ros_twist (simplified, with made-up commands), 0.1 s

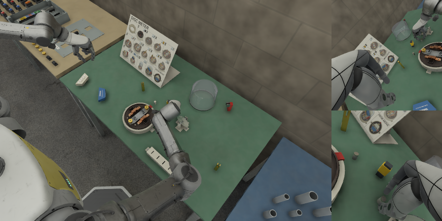R 709 24 30, 0 0 -100, 87 49 0, 10, tips 15 32 134, 16 70 135, 7 47 80, -11 44 71. L 525 441 314, 0 0 -100, -86 50 0, 12, tips 15 -30 134, 16 -71 136, 7 -47 80, -11 -43 71. Base. Camera 230 -372 1044, 39 36 -84, 68 -73 1

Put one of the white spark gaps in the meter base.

right_twist: {linear: {x: -0.003, y: -0.001, z: -0.011}, angular: {x: 0.00, y: 0.00, z: 0.00}}
right_gripper: {position: 0.004}
right_thumb: {thumb_x: 0.000, thumb_y: 0.015, thumb_z: 0.000}
right_index: {index_x: 0.000, index_y: -0.015, index_z: 0.000}
right_middle: {middle_x: 0.000, middle_y: 0.000, middle_z: 0.000}
right_ring: {ring_x: 0.000, ring_y: 0.000, ring_z: 0.000}
left_twist: {linear: {x: 0.000, y: 0.000, z: 0.000}, angular: {x: 0.00, y: 0.00, z: 0.00}}
left_gripper: {position: 0.012}
left_thumb: {thumb_x: 0.000, thumb_y: 0.000, thumb_z: 0.000}
left_index: {index_x: 0.000, index_y: 0.000, index_z: 0.000}
left_middle: {middle_x: 0.000, middle_y: 0.000, middle_z: 0.000}
left_ring: {ring_x: 0.000, ring_y: 0.000, ring_z: 0.000}
cmd_vel: {linear: {x: 0.000, y: 0.000}, angular: {z: 0.00}}
